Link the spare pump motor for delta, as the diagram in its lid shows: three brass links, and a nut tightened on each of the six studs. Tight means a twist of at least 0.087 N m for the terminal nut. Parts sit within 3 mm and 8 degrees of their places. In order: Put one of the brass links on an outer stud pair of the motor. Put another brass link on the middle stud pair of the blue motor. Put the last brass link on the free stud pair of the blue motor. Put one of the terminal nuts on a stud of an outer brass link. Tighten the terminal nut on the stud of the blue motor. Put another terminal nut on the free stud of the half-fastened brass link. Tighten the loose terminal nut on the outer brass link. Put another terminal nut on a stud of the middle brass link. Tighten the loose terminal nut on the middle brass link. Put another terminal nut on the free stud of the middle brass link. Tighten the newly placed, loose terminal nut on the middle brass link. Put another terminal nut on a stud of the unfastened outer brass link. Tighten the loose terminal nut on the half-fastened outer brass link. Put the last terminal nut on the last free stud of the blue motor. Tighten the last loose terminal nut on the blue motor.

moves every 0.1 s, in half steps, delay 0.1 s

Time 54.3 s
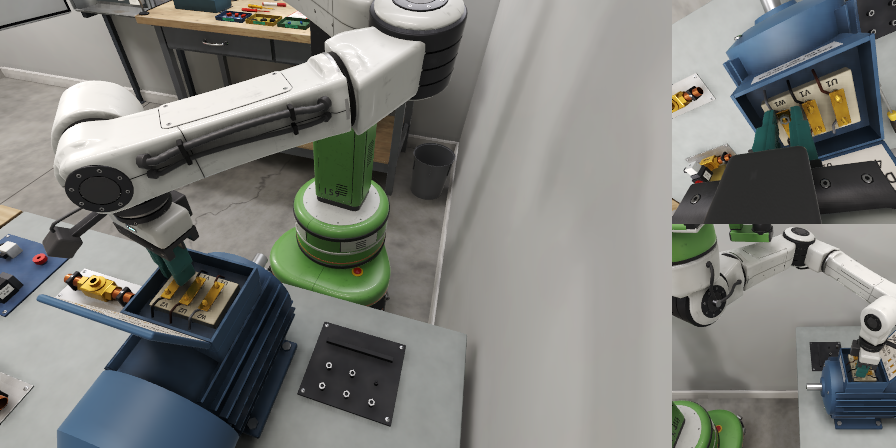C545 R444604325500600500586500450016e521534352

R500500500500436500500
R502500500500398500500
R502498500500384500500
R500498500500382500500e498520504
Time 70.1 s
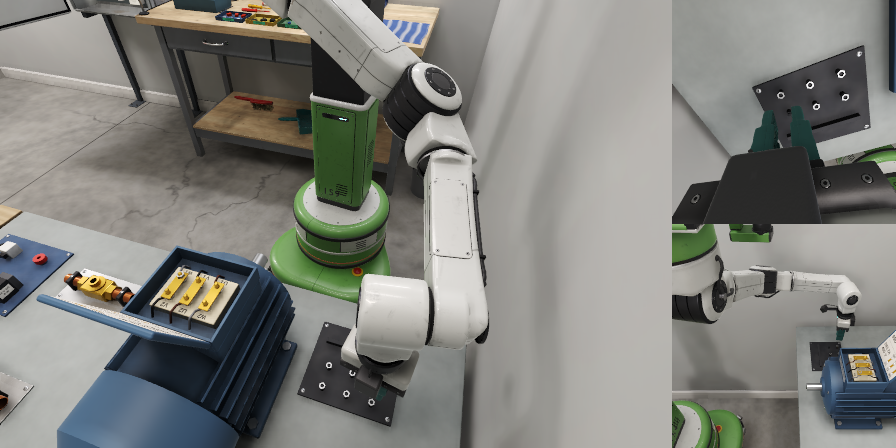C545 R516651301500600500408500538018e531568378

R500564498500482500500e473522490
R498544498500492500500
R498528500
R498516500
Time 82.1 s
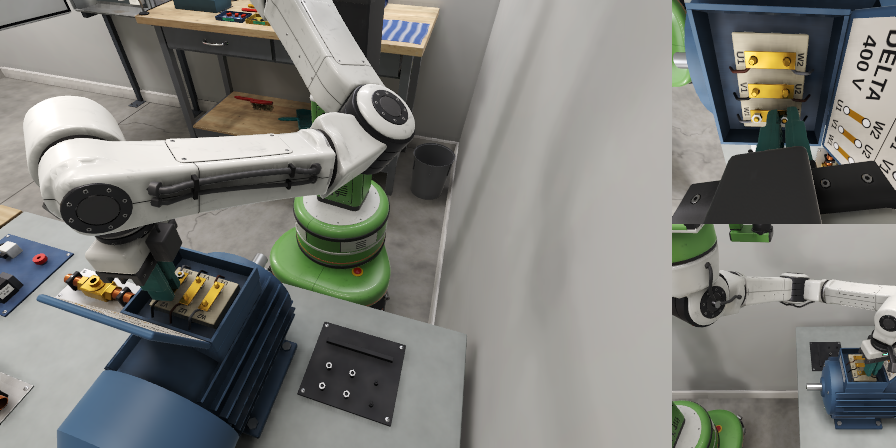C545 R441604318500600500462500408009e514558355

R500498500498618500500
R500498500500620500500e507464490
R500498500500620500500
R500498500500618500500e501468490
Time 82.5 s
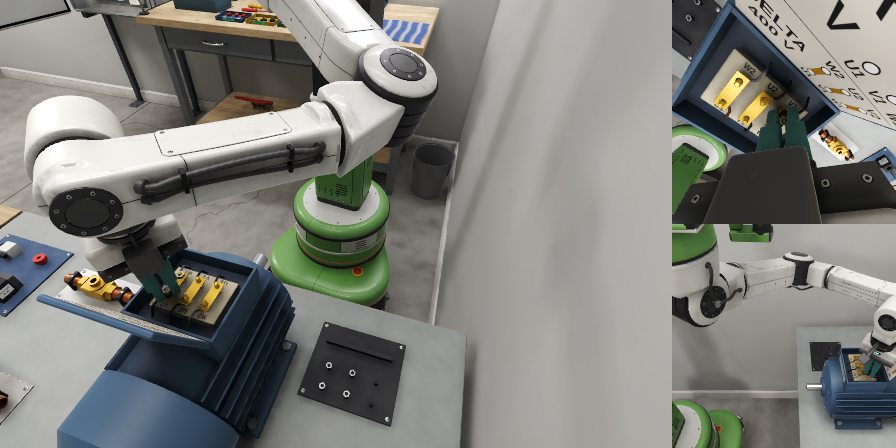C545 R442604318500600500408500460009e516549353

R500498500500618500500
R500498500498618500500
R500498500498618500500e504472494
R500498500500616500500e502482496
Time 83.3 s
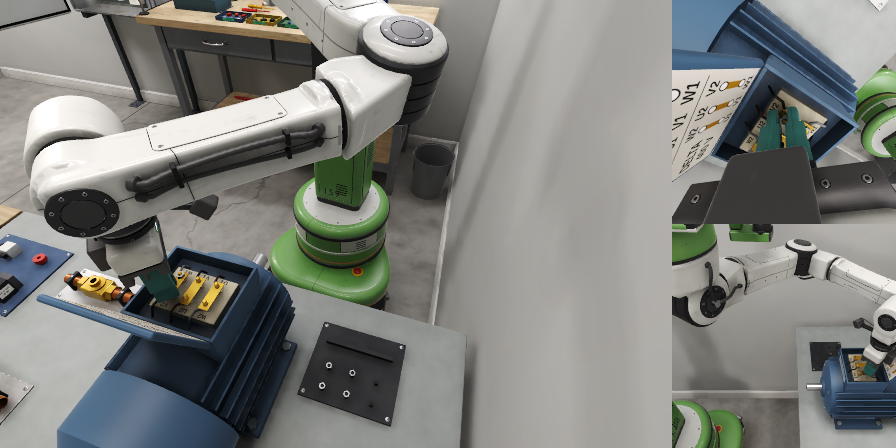C545 R442604318500600500485500599009e517540351

R500498500500618500500
R500498500500618500500
R500498500500620500500e498480494
R500498500500620500500
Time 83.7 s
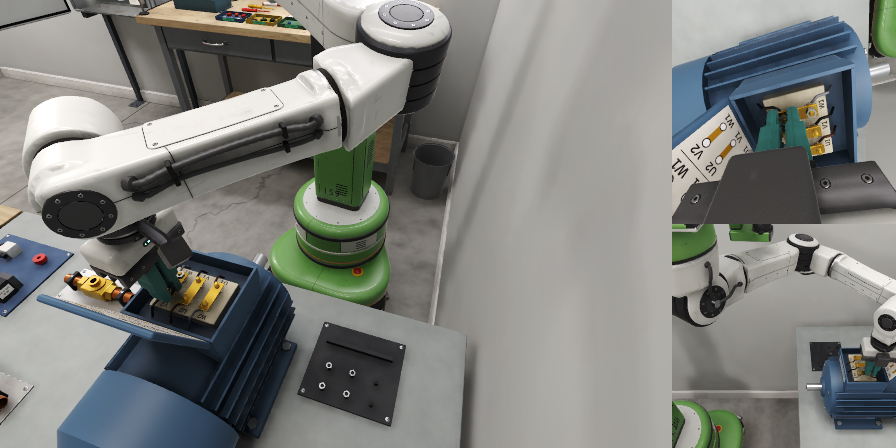C545 R442604318500600500566500575009e517536350

R500498500500618500500e500480496
R500498500500618500500
R500498500500618500500e500510502
R500498500500620500500
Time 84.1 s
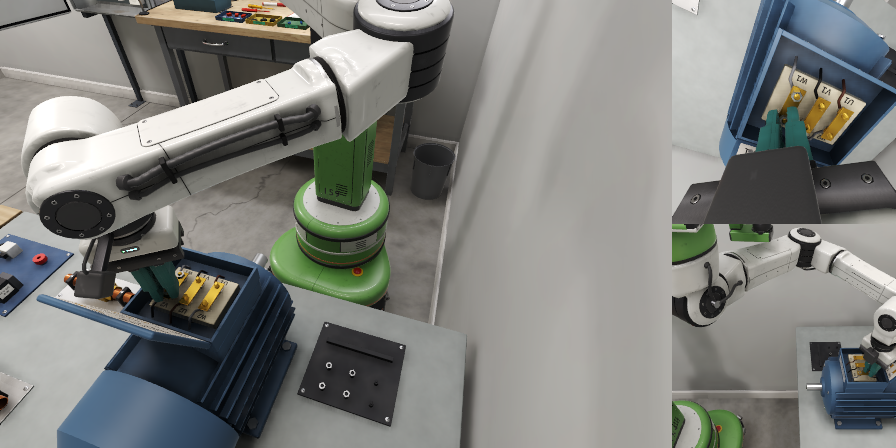C545 R442605318500600500600500498009e517534349

R500498500500614500500
R500498500500576500500
hold
hold
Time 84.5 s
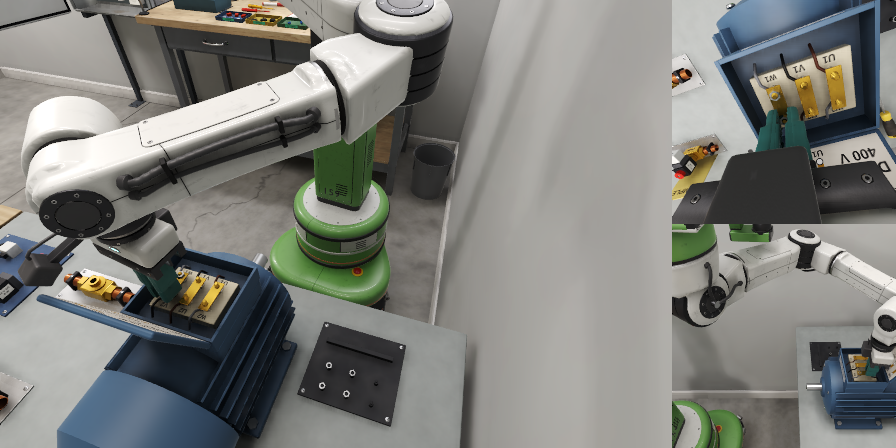C545 R442605318500600500589500455009e517534349

R500498500500500500500
hold
R500498500500500500510
R500498500500500500507
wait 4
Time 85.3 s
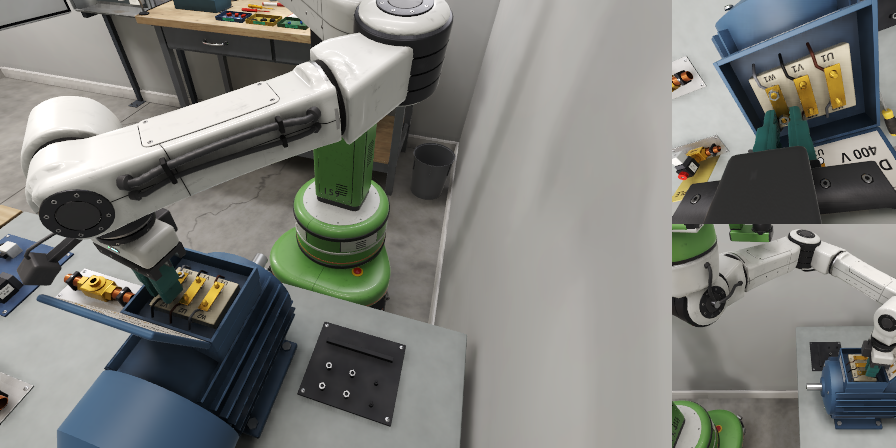C545 R442604318500600500589500455016e517534349

R500498500500494500500
R500498500500456500500
R500500502500412500500e502514504
R500500502500388500500
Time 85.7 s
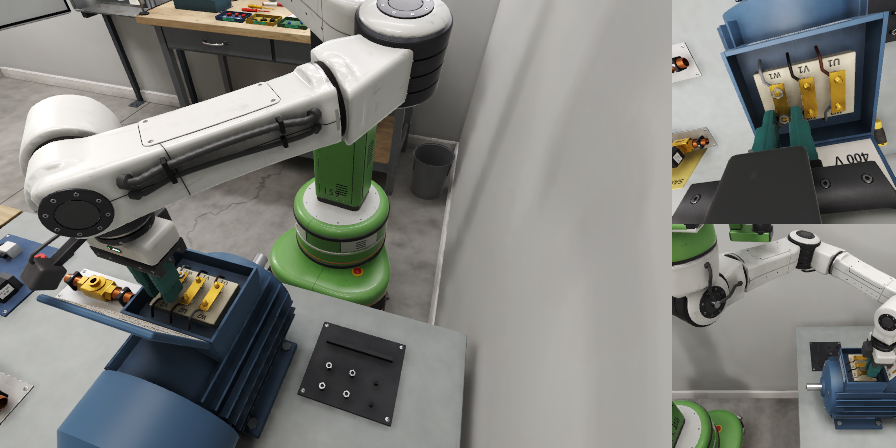C545 R442604318500600500599500486016e517536349

R500500502500382500500e500518504
R500500500500380500500
R502500500500380500500e500516504
R500500502500382500500
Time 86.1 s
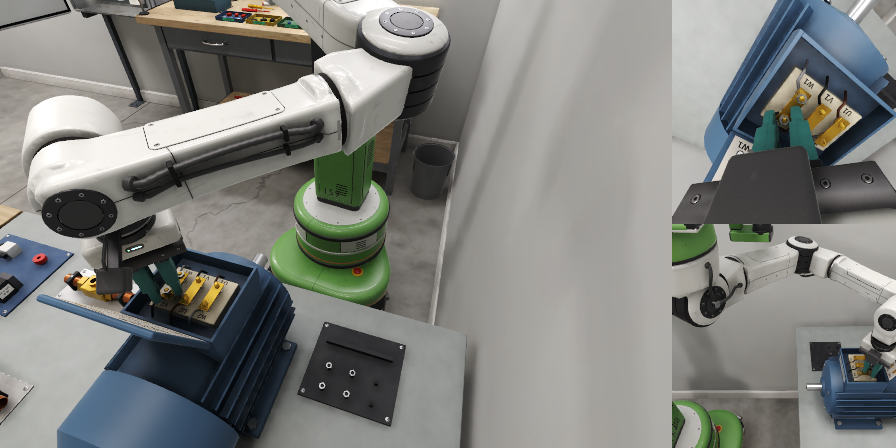C545 R442604318500600500567500574016e517540350

R500498502500382500500
R500498500500382500500e498524506
R500500500500382500500
R500500500500380498500e496520504
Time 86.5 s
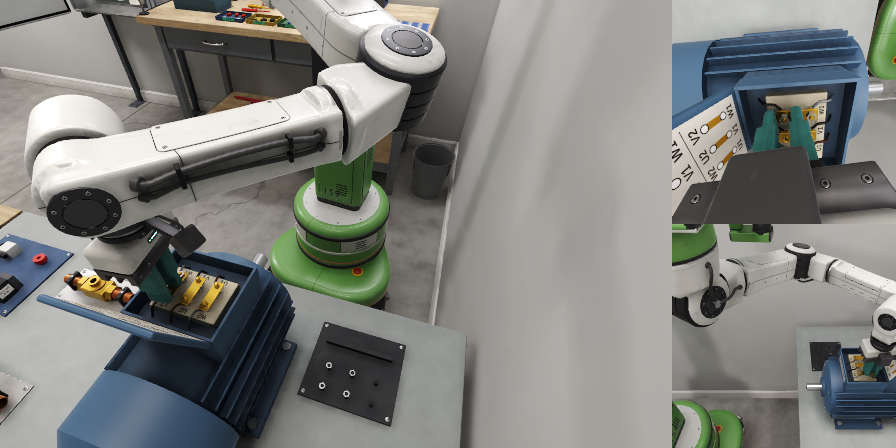C545 R442604318500600500498500600016e517545352

R500500502500380498500
R498498502500382500500
R498500502500382500500e496530508
R500500500500382500500
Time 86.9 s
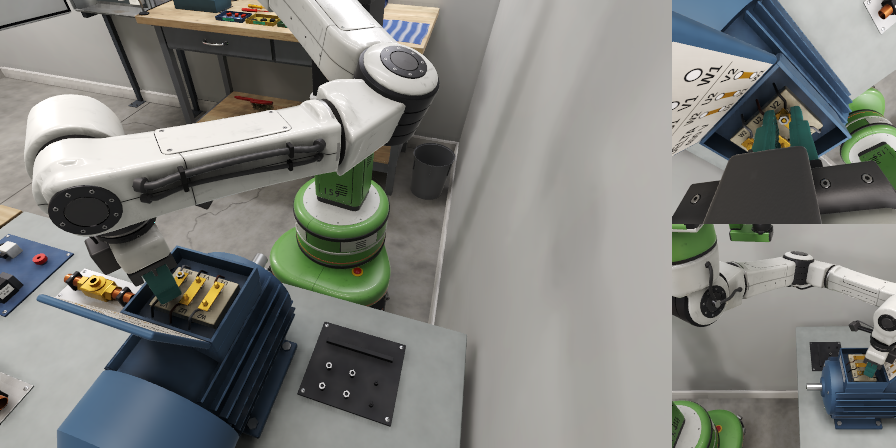C545 R442604318500600500415500553016e516551353

R500500500500382500500e492528506
R500500500500380500500
R500498500500380500500
R498500500500382500500e489532511
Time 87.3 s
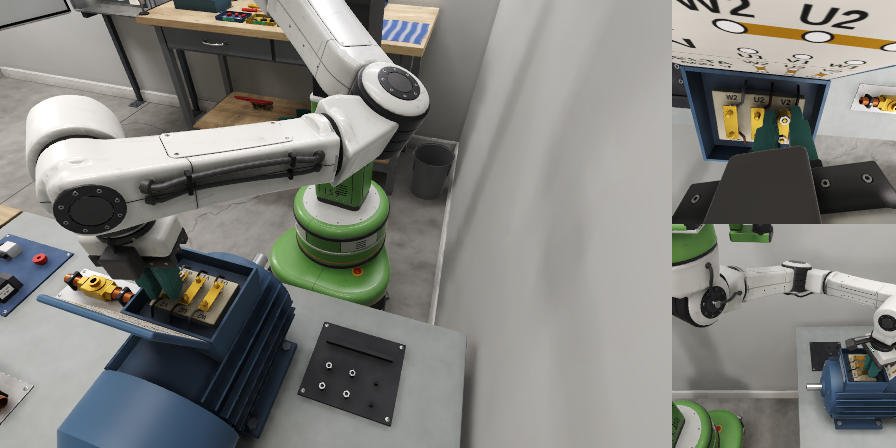C545 R442604318500600500402500480016e514558355

R498500500500382500500
R500500500500382500500
R500500500500382500500e485536511
R500498500500380500500
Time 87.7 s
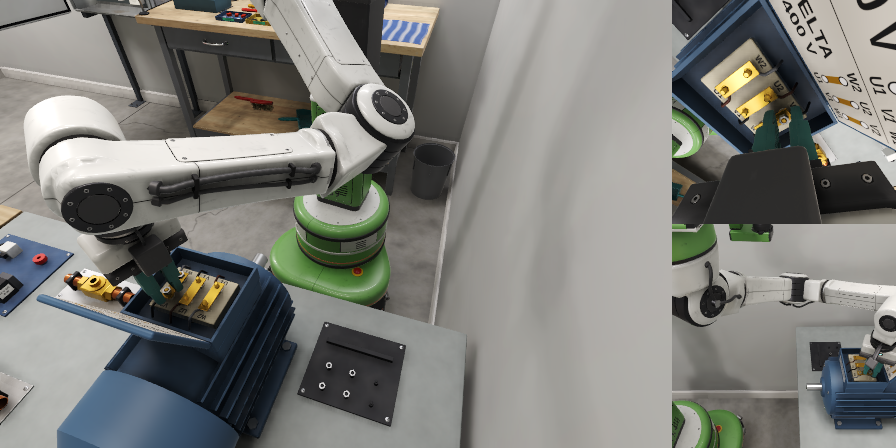C545 R441604318500600500452500412016e511566358

R500498500500386500500
R500500500500426500500e486522507
R500500500500470498500
hold
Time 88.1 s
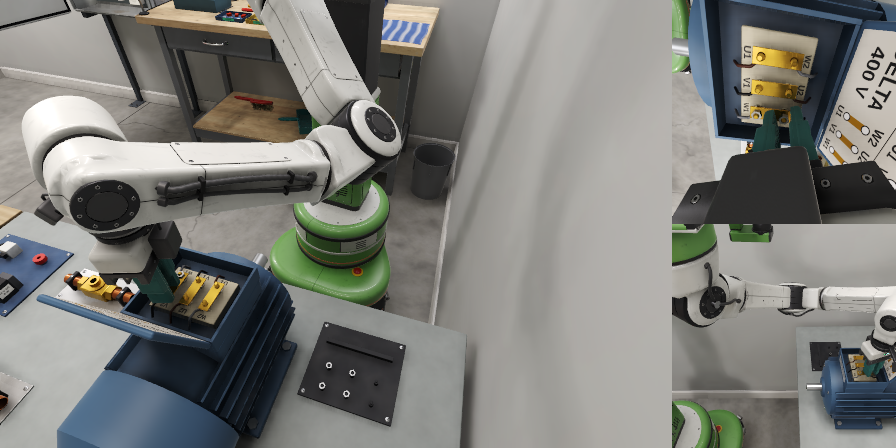C545 R442604318500600500506500400016e509570359

hold
R500500500500502500484
hold
hold
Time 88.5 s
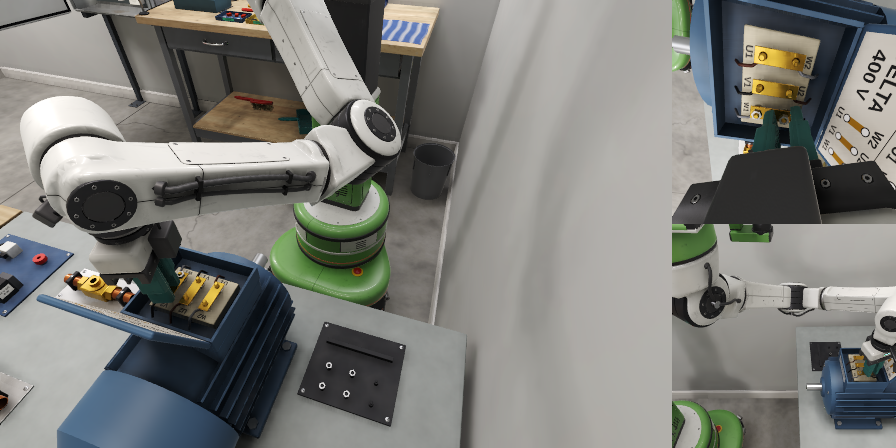C545 R441604318500600500506500400010e508570359

hold
hold
hold
R500498500500504500500
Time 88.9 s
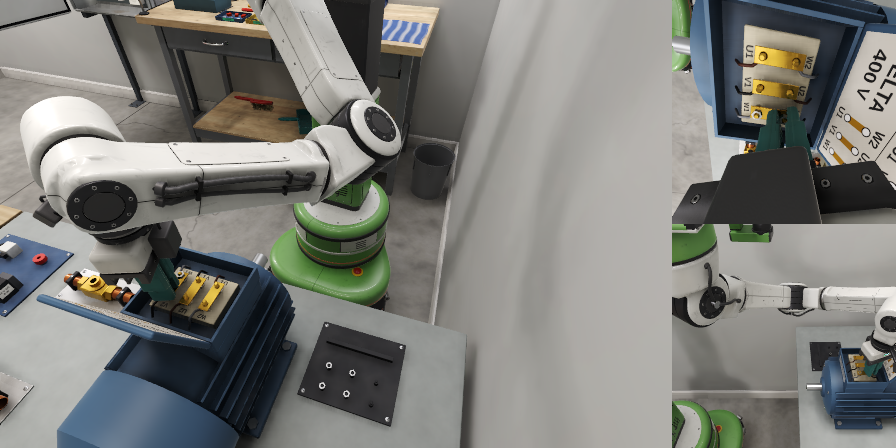C545 R441604318500600500505500400009e508570359

R498498500498544500500e529444480
R500498500498590500500e546394465
R500498500500612500500e536406472
R502498500500618500500
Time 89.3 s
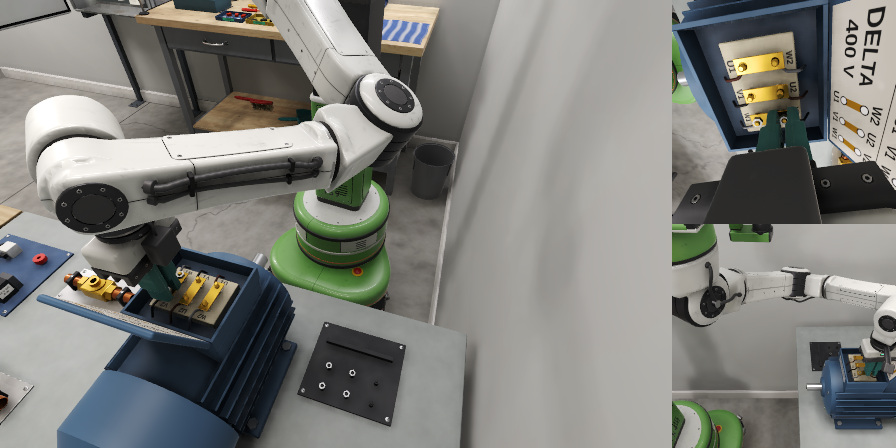C545 R441604318500600500455500411009e515556355

R500498500500620500500e507460488
R500498500500620500500
R500498500500618500500e505466490
R500498500500618500500
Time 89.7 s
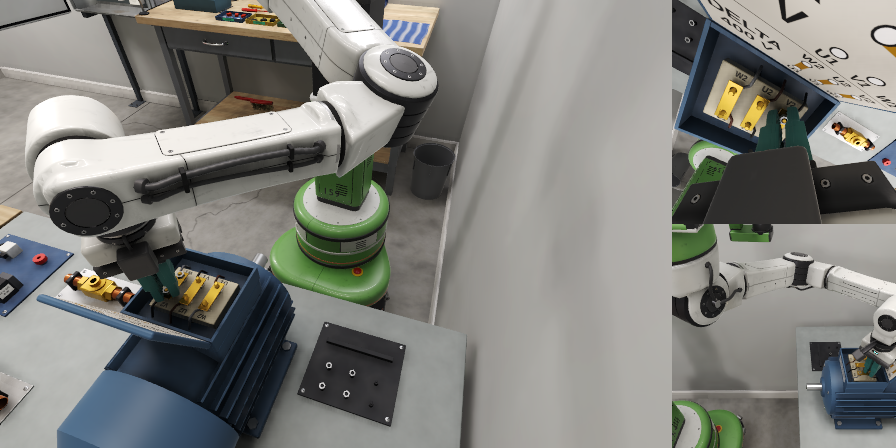C545 R442604318500600500402500478009e517548353

R500498500500620500500
R500498500500620500500e502470492
R500498500500616500500
R500498500500614500500
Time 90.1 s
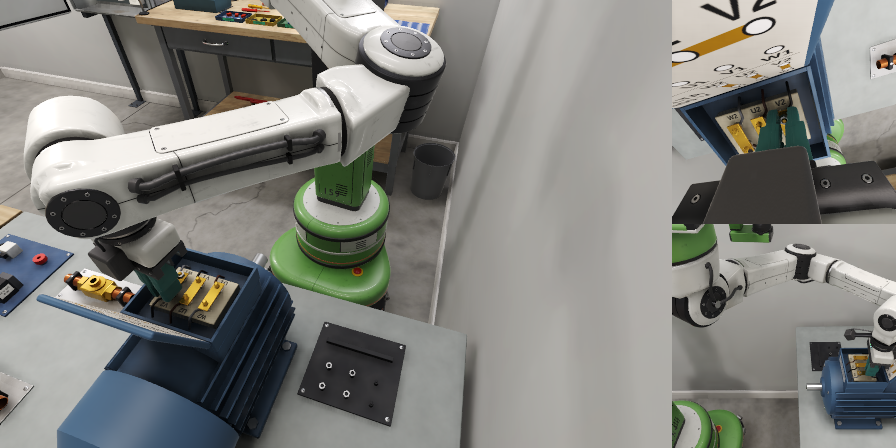C545 R442604318500600500420500560009e517543351

R500498500500616500500
R500498500500618500500
R500498500500618500500
R500498500500618500500
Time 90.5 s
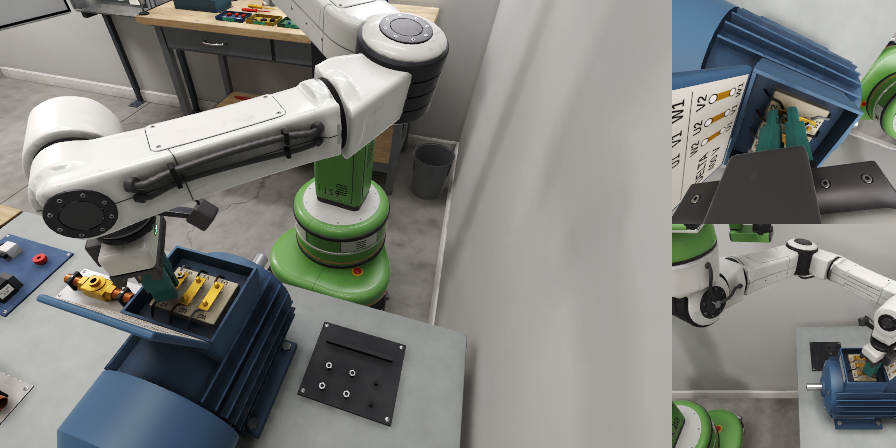C545 R442605318500600500493500600009e517540350

R500498500500618500500e502478496
R500498500500620502500
R500498500500620502500
R500498500500618500500e500480496
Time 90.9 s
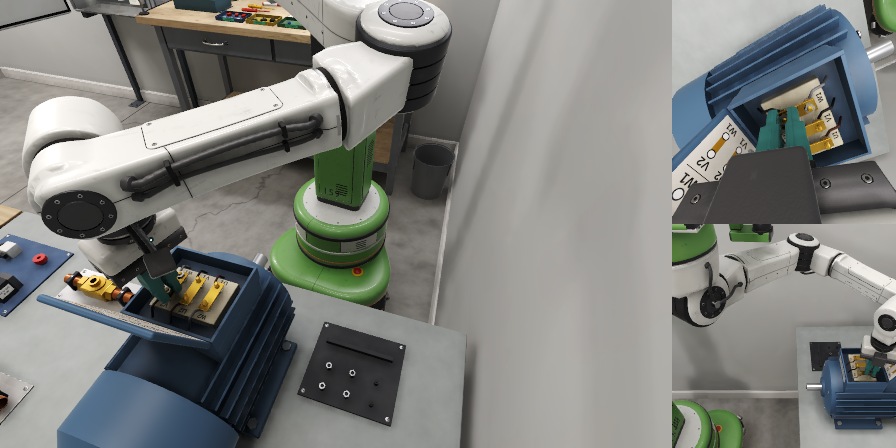C545 R442605318500600500579500561009e517536350

R500498500500618500500
R500498500500618500500
R500498500500620500500
R500498500500616500500
